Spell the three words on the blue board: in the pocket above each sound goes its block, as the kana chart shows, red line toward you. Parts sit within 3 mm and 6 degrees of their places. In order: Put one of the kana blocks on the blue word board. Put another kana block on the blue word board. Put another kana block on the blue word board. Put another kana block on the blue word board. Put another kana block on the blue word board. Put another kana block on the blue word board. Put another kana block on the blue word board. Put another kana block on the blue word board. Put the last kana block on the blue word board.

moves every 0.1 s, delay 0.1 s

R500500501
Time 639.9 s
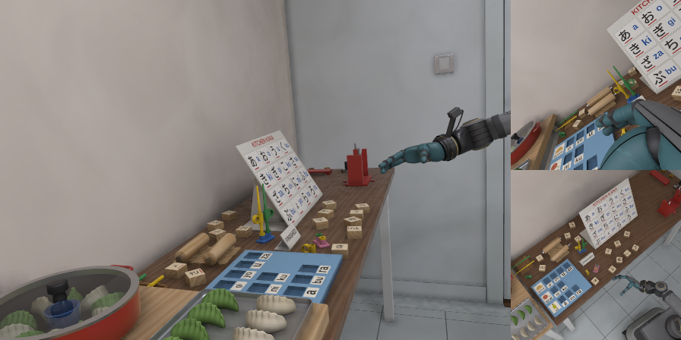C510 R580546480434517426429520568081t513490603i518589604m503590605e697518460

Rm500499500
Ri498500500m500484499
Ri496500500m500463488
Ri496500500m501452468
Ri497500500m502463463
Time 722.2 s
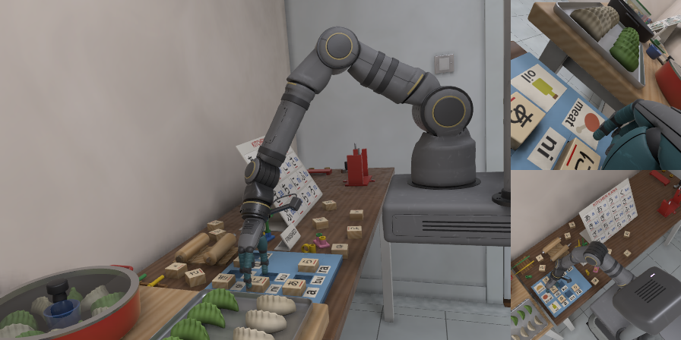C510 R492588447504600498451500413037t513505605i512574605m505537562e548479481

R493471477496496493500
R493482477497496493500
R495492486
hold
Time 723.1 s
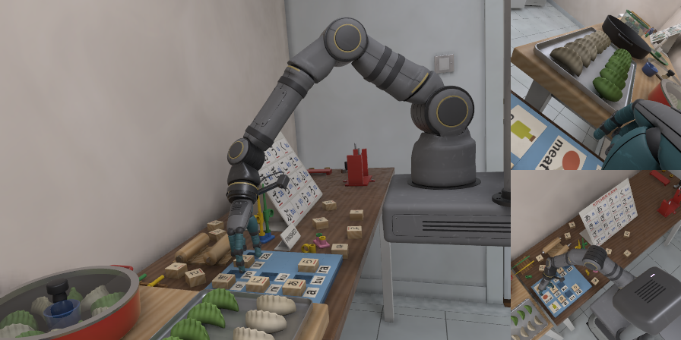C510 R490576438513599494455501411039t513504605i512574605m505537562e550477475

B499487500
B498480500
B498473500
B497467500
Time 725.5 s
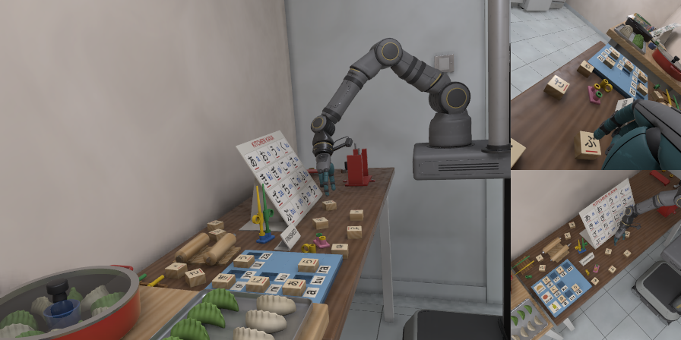C510 R552576563513599494456500410039t513504605i512574605m505537562e610477597

R500500500 B496452500
B497458500
B497463500
B497470501
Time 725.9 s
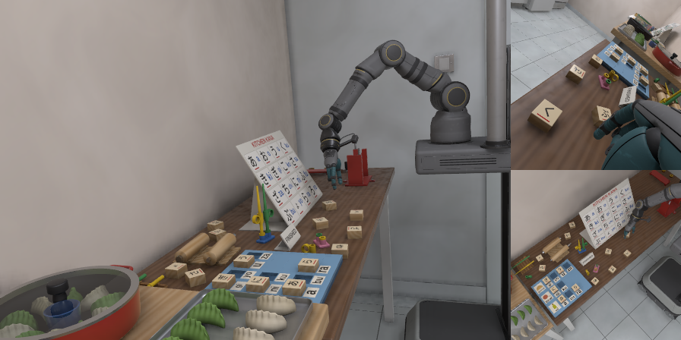C510 R561576580513599494456500410039t513504605i512574605m505537562e619477615

B498476500
B499483500
B499490500
hold
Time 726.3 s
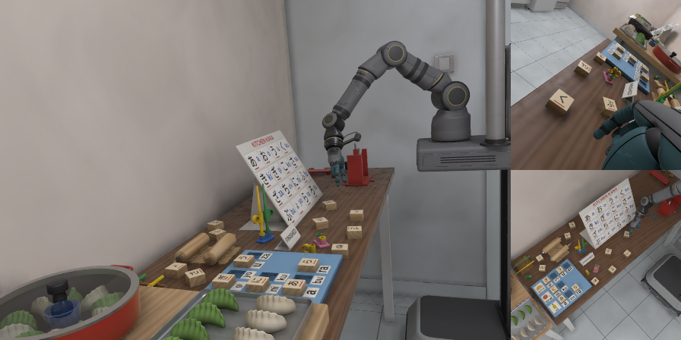C510 R565576589513599494456500410039t513504605i512574605m505537562e624477625

hold
hold
hold
hold
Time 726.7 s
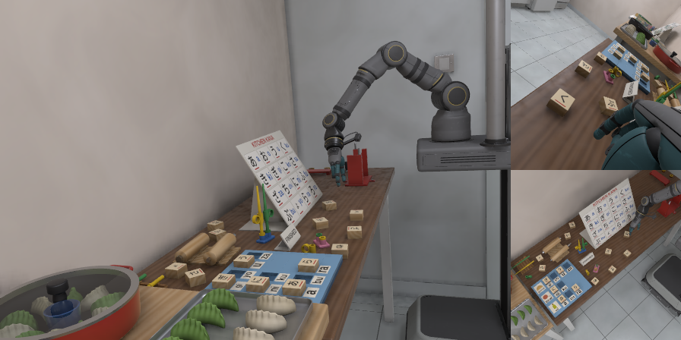C510 R565576588513599494456500410039t513504605i512574605m505537562e624477625

R494500483498498496500
R487503465496495492500
R483509451494493489500
R485516451494493488500
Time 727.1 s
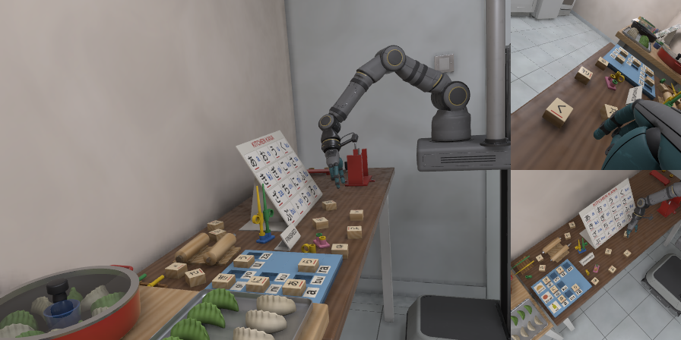C510 R563577580520598492459501409039t513504605i512574605m505537562e622480623

R492519459494494488500
R499519471495495490500
R502512485497497494500
R502505494
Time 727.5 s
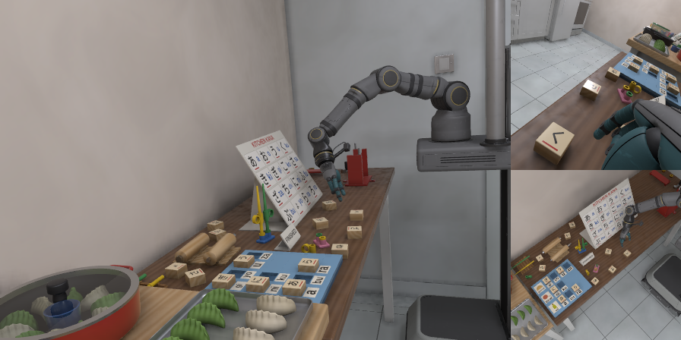C510 R561584566535593488467500406039t513504605i512574605m505537562e614497615

hold
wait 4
R500499502
hold
hold
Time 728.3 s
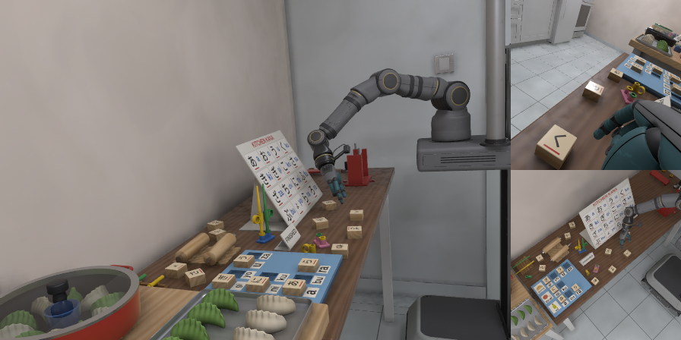C510 R561584565536593488467500406039t513504605i512574605m505537562e614500615

hold
R508507493t500501500i500498500
R514514485500499500500i500497500
R517518481t500506500i500493500m500500499
R514516484t500503500i500497500m500500501
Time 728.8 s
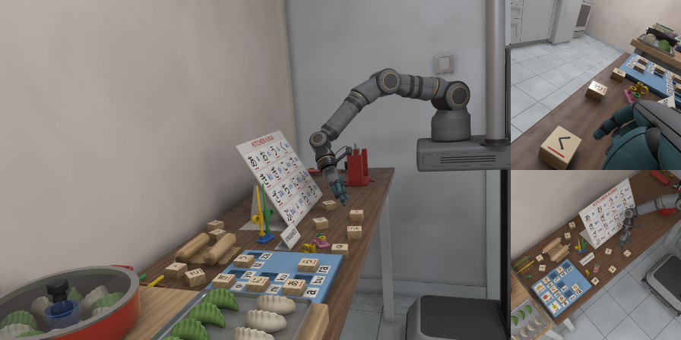C510 R563587562536593488467500405038t513504605i512573605m505537562e614500614

R512514488t500503500i500495500
R508512492t500502500i500495500m500500501
R505510495t500503500
R503507497t500503500i500495500
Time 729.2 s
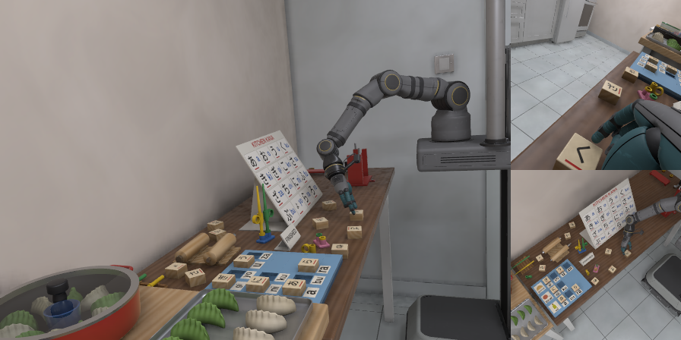C510 R568593557536593488468500405031t513508605i512567605m505537563e614502612

R502504499t500504500i500495500
Rt500504500i500495500
Rt500504500i500495500
Rt500505500i500494500
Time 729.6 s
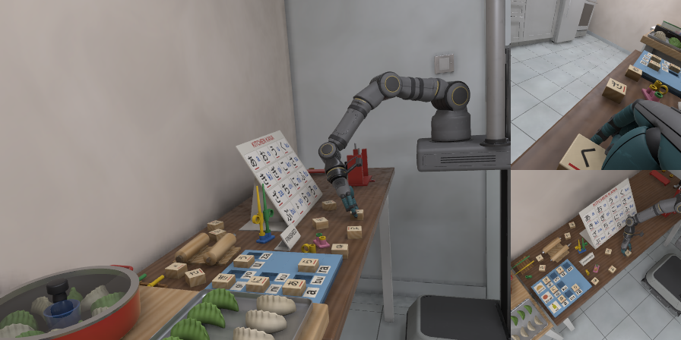C510 R569595556536593488468500405025t513512605i513561605m505537563e614503611

Rt500503499i500496499
Rt500508499i501492498m500500498
Rt501512498i502488497m500500497
R500498500t501513498
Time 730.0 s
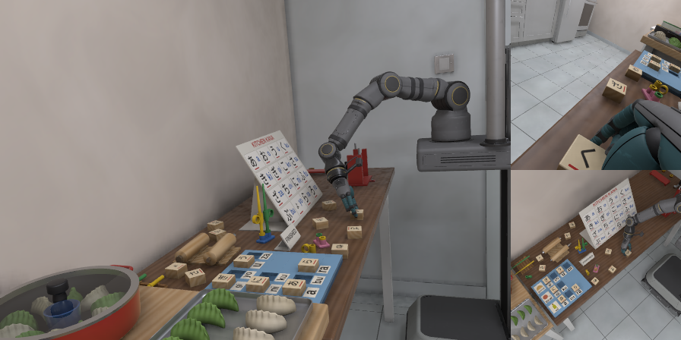C510 R569595556536593488468500405023t513513605i512559605m506537562e614503611

R500488500t501514498i502488497m500500497
R500477501m500500497
R499474502499506500500i501487497e507476500
R496478502500512500500m500500497e508476501
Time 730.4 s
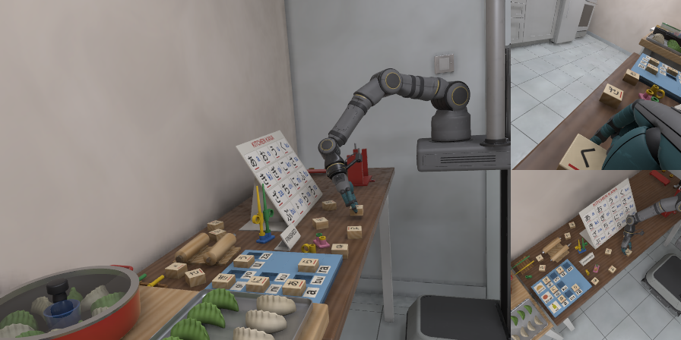C510 R569590556535593488468500405022t513514604i513559605m506537558e614500612

R490483502500517500500
R484484502500519500500
R478484502500520500500m500500498
R475484503500520500500
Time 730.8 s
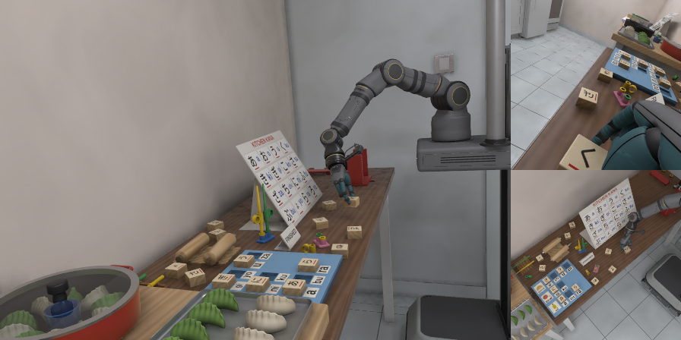C510 R564583556532593480448500415022t513513605i512559605m506537556e617493612

R471483503500520500500
R469483505500520500500m500501498
R467484505500520500500
R467485506500520501500
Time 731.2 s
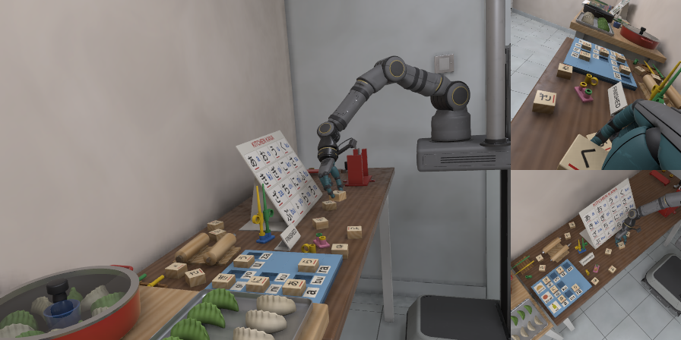C510 R553577557526593473428500431022t513513605i512559605m506538553e618490612

R468487506500519501500
R472488506500517500500
R482492504500511500500
hold
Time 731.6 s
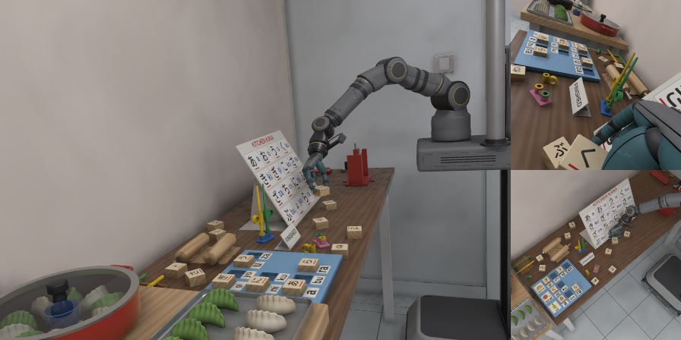C510 R541573558519593468414500449022t513513605i512559605m506538553e618491610

R499499501
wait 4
R501500501
hold
hold
R500500501
hold
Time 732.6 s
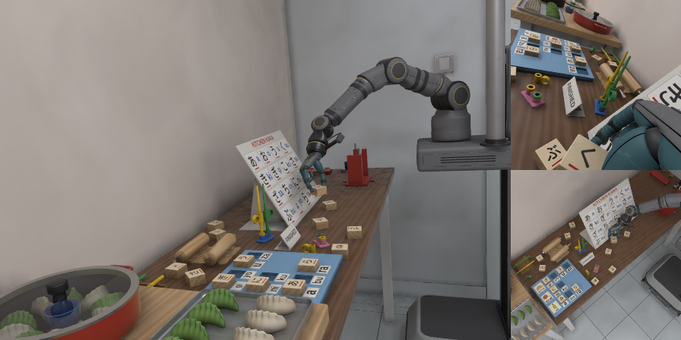C510 R541573559518593467413500451022t513513605i512559605m506538553e618491609

hold
hold
B499505500
B498513500
B496522499
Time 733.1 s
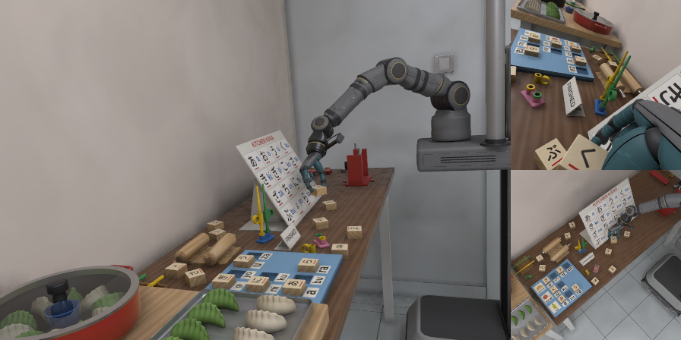C510 R540573558518593467413500451022t513513605i512559605m506538553e618491609

B494531499
B492540499
B491547499
B490554499
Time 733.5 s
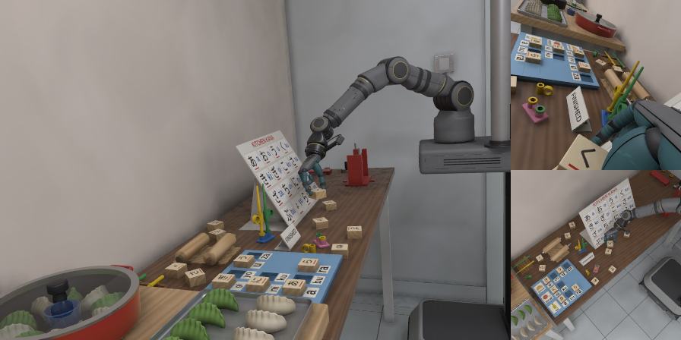C510 R538573546518593467413500451022t513513605i512559605m506538553e616491596

B489560499
B488564499
B487567499
B487569499
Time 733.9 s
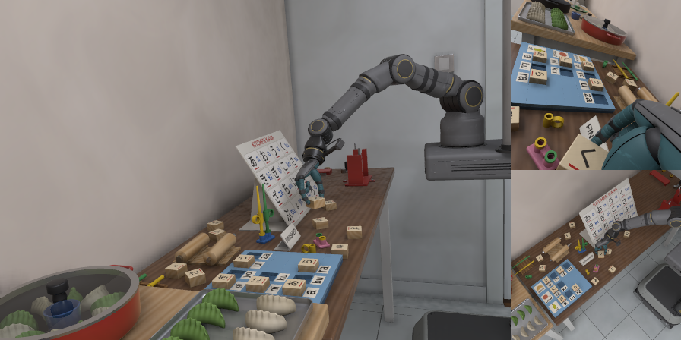C510 R533573522518593467413500452022t513513605i512559605m506538553e611491572

B487571499
B487570498
B487568498
B488565499
